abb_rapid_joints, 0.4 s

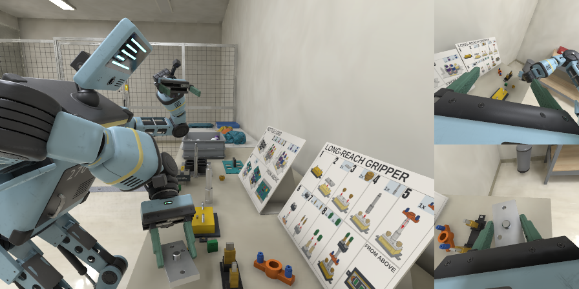R joints 147 43 -130 120 -120 98 138, 520 -357 91, 36 -66 -66, -88 -47 -1, 55. L joints 110 44 -27 132 -99 73 -146, 439 104 421, 57 -77 -28, -80 -60 3, 110. Torso joints 325. Base. Camera 632 -780 407, -8 98 -20, 100 8 1
T_ROB_R: MoveAbsJ [147.1,43.3,-129.7,120.0,-119.9,97.7,138.0], vmax, fine, tool0;
T_ROB_R: g_MoveTo 55.4;
T_ROB_L: MoveAbsJ [110.4,43.9,-27.1,132.2,-98.7,73.1,-146.2], vmax, fine, tool0;
T_ROB_L: g_MoveTo 110.0;
Set_torso [325.0];
Set_base [0.0,0.0,0.0];

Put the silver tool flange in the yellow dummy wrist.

T_ROB_R: MoveAbsJ [147.3,50.1,-125.1,127.9,-129.5,94.4,124.9], vmax, fine, tool0;
T_ROB_R: g_MoveTo 45.4;
T_ROB_L: MoveAbsJ [110.6,43.8,-27.1,132.1,-98.7,73.2,-146.2], vmax, fine, tool0;
Set_base [0.0,-0.1,0.0];
